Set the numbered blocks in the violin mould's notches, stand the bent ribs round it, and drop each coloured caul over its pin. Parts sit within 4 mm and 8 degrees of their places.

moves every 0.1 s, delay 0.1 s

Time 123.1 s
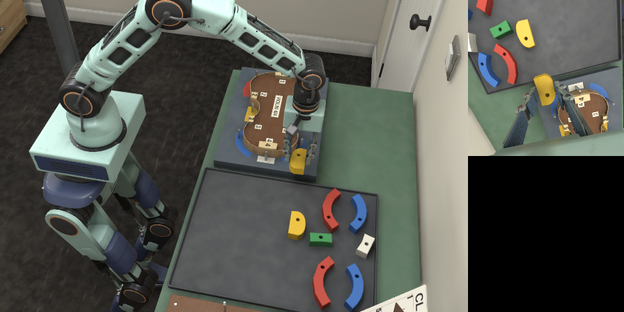C548 R540757480499600500402499520040e466639479

R509500564
R508500564
R508501562
R508503561
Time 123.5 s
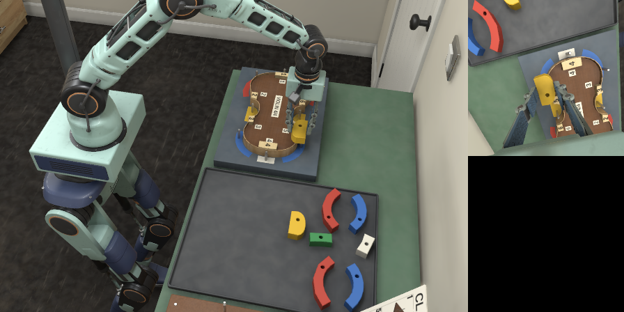C548 R544757512499600500402499520040e471643495

R507505550e510514520
R505507536
R503507519
R501506507
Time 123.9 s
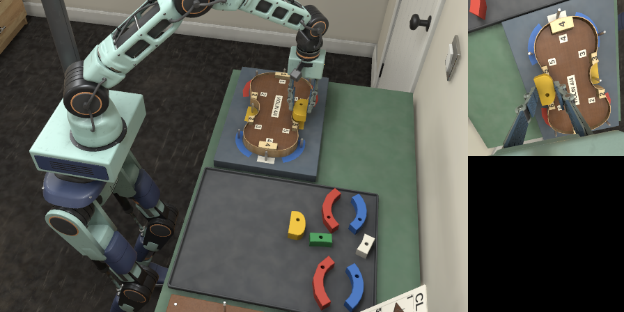C548 R547759531499600499402499520040e474648502

R501503501
R500501500
hold
hold
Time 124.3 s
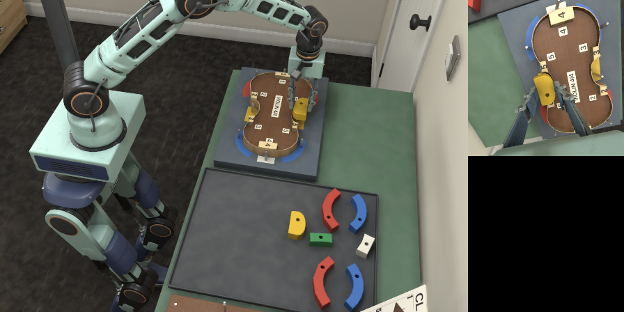C548 R547761532499600500402499520040e475649503

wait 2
R500501500
R500503500
R500505500
R500505500
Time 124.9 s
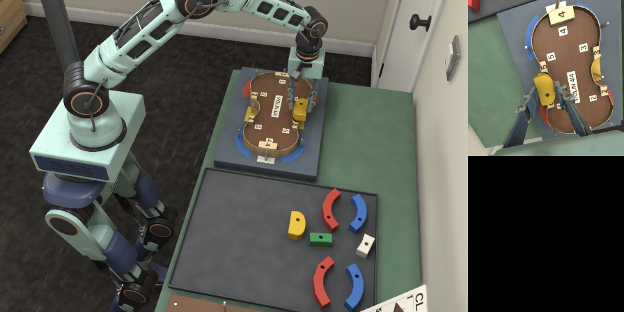C548 R547762532499600500402499520040e475649503

R500505500
R500505500
R500505500
R500505500
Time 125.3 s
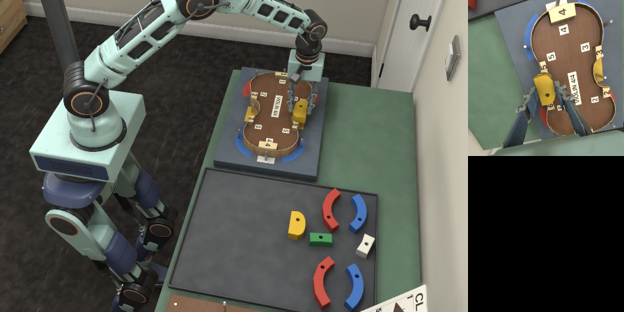C548 R547764532499600500402499520040e476650503

R500505500
R500505500
R500504500
R500504500
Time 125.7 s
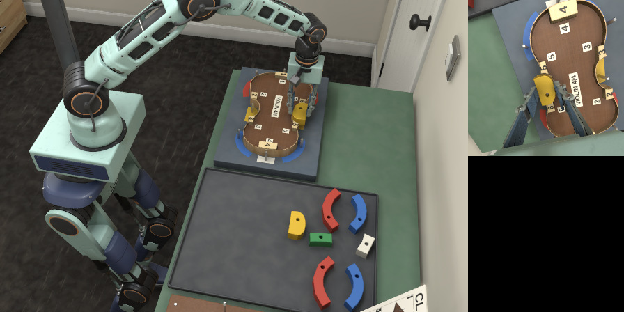C548 R547766532499600500402499520040e477651503

R500504500
R500503500
R500501500500499500510
R500500500500499500508
